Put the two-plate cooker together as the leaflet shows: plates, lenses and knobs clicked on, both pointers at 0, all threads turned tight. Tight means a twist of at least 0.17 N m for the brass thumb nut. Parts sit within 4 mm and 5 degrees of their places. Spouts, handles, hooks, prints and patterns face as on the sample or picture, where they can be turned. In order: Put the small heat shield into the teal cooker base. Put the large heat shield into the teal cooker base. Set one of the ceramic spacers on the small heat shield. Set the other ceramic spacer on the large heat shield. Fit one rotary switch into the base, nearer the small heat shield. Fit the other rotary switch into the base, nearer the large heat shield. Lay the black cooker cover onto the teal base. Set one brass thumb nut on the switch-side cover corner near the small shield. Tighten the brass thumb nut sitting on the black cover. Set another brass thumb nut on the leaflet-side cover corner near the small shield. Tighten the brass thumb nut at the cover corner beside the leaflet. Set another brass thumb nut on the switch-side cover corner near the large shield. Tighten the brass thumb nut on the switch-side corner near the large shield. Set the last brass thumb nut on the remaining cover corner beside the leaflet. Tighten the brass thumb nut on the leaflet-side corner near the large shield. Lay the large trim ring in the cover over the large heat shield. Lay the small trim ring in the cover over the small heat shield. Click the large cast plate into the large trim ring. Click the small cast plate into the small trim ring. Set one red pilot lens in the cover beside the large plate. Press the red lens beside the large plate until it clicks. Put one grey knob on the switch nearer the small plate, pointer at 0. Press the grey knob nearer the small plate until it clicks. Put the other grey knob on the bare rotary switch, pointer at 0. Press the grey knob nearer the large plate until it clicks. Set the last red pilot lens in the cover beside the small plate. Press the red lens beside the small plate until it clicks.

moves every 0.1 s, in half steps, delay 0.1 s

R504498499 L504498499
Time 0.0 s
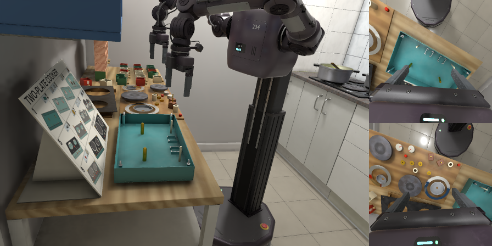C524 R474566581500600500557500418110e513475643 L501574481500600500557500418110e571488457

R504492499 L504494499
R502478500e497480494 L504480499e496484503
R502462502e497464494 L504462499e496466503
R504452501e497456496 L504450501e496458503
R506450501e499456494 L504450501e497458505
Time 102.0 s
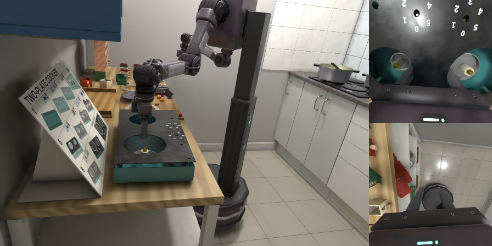C524 R510607750500600500592500538046e574576693 L474614470500600501518501402081e513561550

L502504502
L504506501500500500500
L504506501
L502504502
L502506502
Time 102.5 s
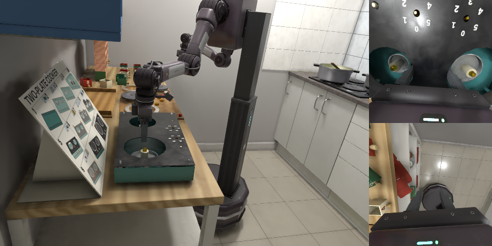C524 R510607750500600500592500538046e574576693 L474617470500600500518500402081e513561551

L502504502
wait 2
L505502503500500500516
hold
L505500503
hold
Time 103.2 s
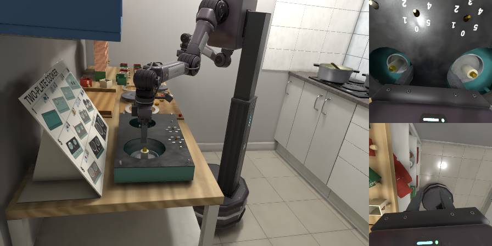C524 R510607750500600500592500538046e574576693 L474617470500600500518500402081e513561551

hold
hold
hold
hold
L502470500
L503442504500500500460
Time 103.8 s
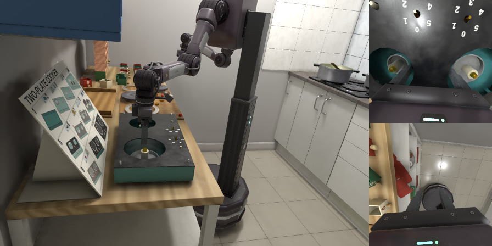C524 R510607750500600500592500538046e574576693 L474617470500600500518500402097e513562551

L504446520500506500460
L504466542502512500460
L502482575500524500460
L501492604500534500462
L503498622502538502500e547544575
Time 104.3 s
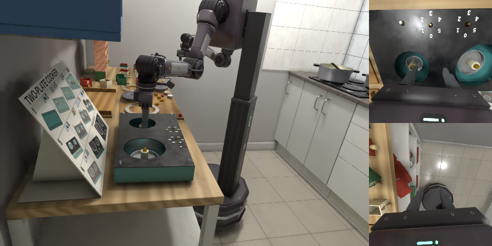C524 R510607750500600500592500538046e574576693 L474607482500600499505499400057e518566557

L503498624502540502500e549536574
L495500623500542500500
L484500621500544500500
L464500613502548500500
L443500606502550500500
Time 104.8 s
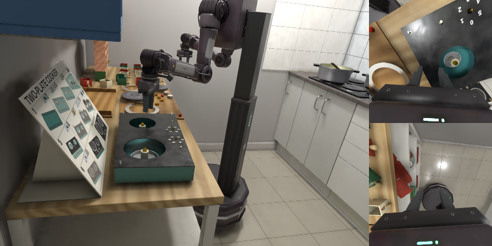C524 R510607750500600500592500538046e574576693 L471607515499600499465499406040e531576577

L429500601502546500500
L429500597502542500500
L433500600500538500500
L438498605500534502500
L447498610500532502500
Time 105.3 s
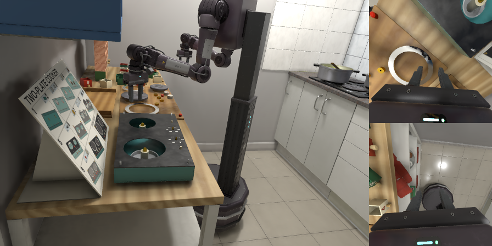C524 R510607750500600500592500538046e574576693 L452607544500600500431500428040e530577584

L458498612500530502500
L475498617502528500500
L496498621502528500500
L518498619500526502500
L538498615500524502500e546502506
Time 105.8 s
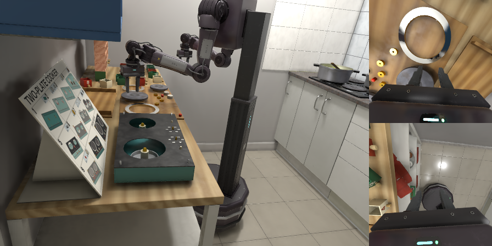C524 R510607750500600500592500538046e574576693 L445607576500600500413500450040e530577588

L557498607502524500500e555498500
L571500598502524500500
L584500588502524500500
L592502578502524500500
L587516563500522500500
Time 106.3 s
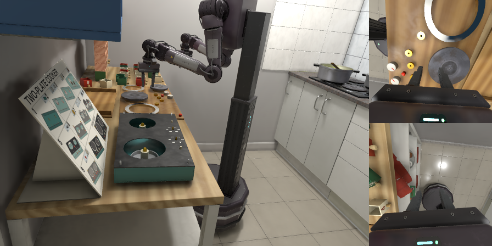C524 R510607750500600500592500538046e574576693 L463607604500600500404499472040e547576587

L572530547500518500500
L544542526
L518544509
L504528499
hold
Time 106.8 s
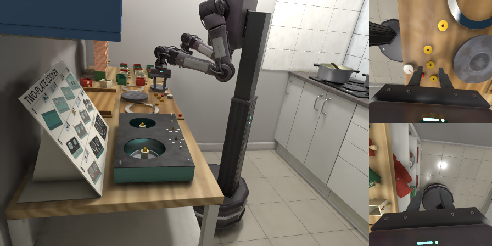C524 R510607750500600500592500538046e574576693 L476616613500600500402499482040e560572581

hold
hold
hold
hold
L500500498
L499500496500502500500
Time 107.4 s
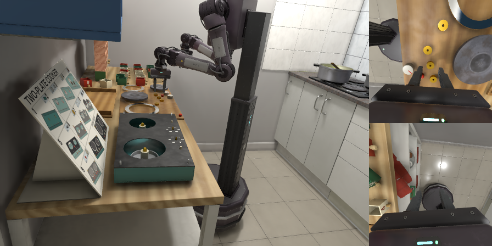C524 R510607750500600500592500538046e574576693 L476616613500600500402500482040e561572582

hold
hold
hold
L502520502
L505538503
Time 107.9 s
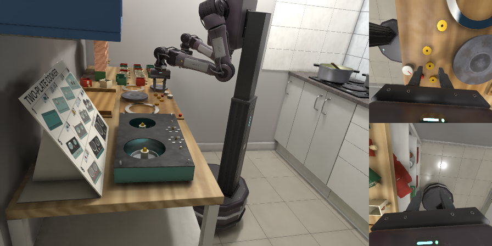C524 R510607750500600500592500538046e574576693 L476617612499600500402499482040e561572582

L504542501
L502534500
L502520500
hold
hold
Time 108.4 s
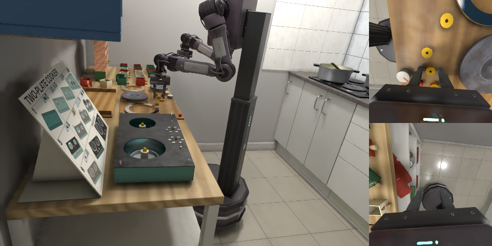C524 R510607750500600500592500538046e574576693 L476626613500600500402500482040e561572582

L502498498500500500470
hold
hold
hold
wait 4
L502474500
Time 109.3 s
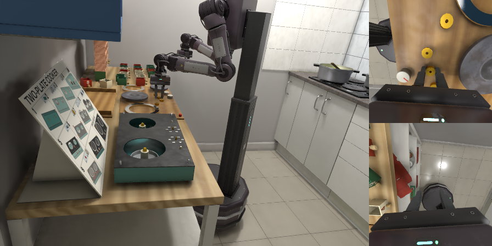C524 R510607750500600500592500538046e574576693 L476626613500600500402500482024e562572582

L500446500
L497426496
L490420490500498500500
L459436467500486500500
L428460444500476500500
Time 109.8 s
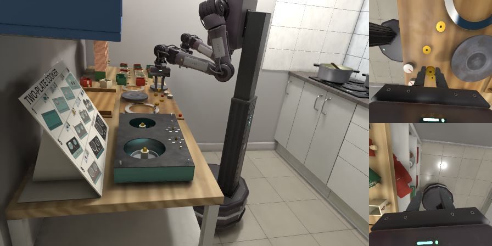C524 R510607750500600500592500538046e574576693 L475611612499600500402499482024e559573583

L415480426500472498500
L417492414500470500500
L429494402500470502500
L447494392498472502500
L464494385498472500500
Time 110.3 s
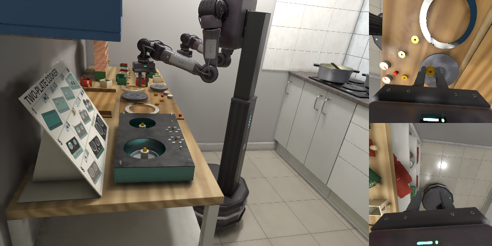C524 R510607750500600500592500538046e574576693 L454605592500600501410501457024e540577590

L477496380498474500500
L493496377498474500500e471498475
L510496378498472500500e480498471
L528494381498472500500
L544494386498472500500
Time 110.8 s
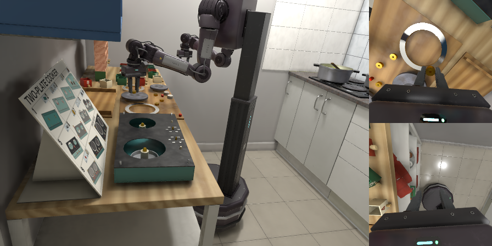C524 R510607750500600500592500538046e574576693 L449604559500600501424501435024e530577586

L557494392498470500500
L566494398498470500500
L578492408498468500500
L589492420498466500500
L597494441498468498500
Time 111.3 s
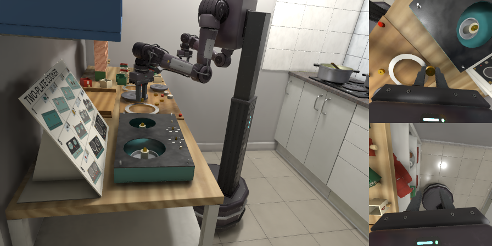C524 R510607750500600500592500538046e574576693 L466603528499600501449500414024e533577582

L597494463500470498500
L592492483500468500500
L586494492500468500500e546498516
L571496497500474498500e539498513
L553496500500480498500
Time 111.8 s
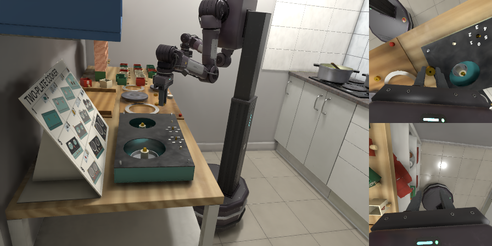C524 R510607750500600500592500538046e574576693 L489602520499600500474500403024e542577586

L529498503
hold
L502498500500500500500
hold
hold
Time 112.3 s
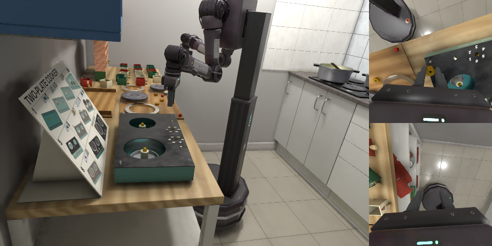C524 R510607750500600500592500538046e574576693 L496601520500600500483500401024e545577588

hold
L502500502
L503500504
hold
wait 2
L506512499
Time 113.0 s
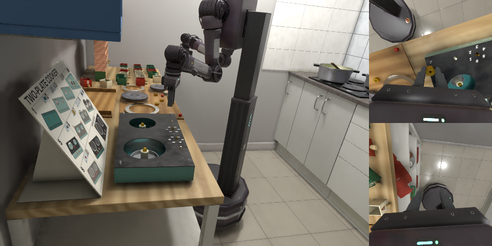C524 R510607750500600500592500538046e574576693 L496602520500600500483500401024e545577589

L510524498
L510528498
L508524499
L504514501
L504504501
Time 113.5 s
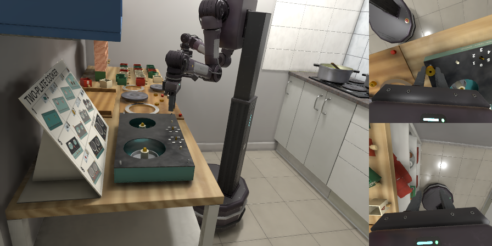C524 R510607750500600500592500538046e574576693 L497607520500600500483500401024e545577591

hold
L502498500
hold
hold
L502502500
L502504500
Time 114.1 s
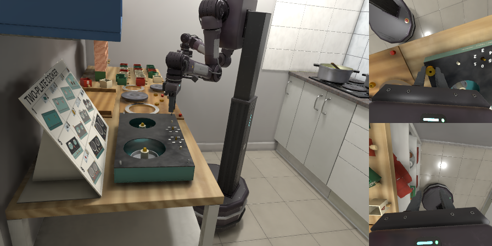C524 R510607750500600500592500538046e574576693 L497608520500600500483500401024e545577592

L502508500
L502510500
L502510500
L502512500500500500500
L502506500
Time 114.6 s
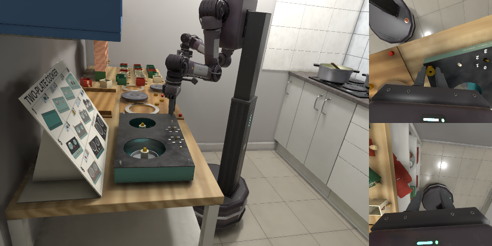C524 R510607750500600500592500538046e574576693 L497611520500600500483500401024e545577592

hold
hold
L502500500500532500500
L502500500500564500500
L502500500500576500500
L502500500500576500500
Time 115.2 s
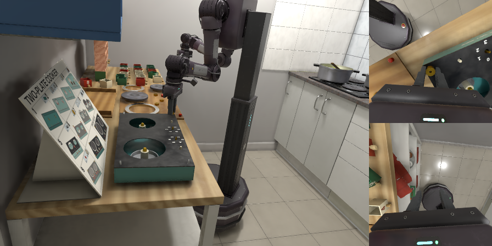C524 R510607750500600500592500538046e574576693 L497611520500600500460500408024e543577594

L502500500500576500500
L502500500502572500510
L502500500502544500500
L502500500500514500500
hold
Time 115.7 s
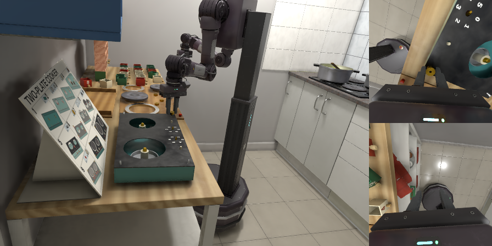C524 R510607750500600500592500538046e574576693 L497611520500600500414500450031e539577597

hold
L502498502500500500492
hold
hold
hold
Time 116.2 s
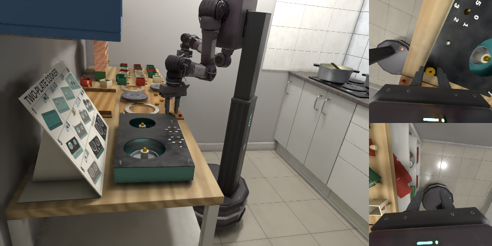C524 R510607750500600500592500538046e574576693 L497611520500600500413500451026e539577597

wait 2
L506500501
L509502504
L506502511
L501502516
L503502514
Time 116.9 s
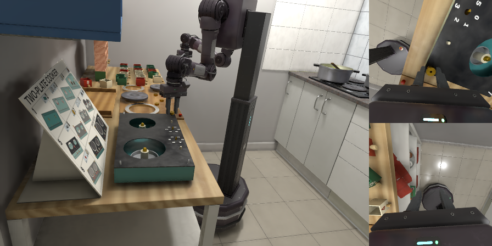C524 R510607750500600500592500538046e574576693 L497611521500600500413500451027e539577598

L505502507
hold
hold
L496502503
L491502496
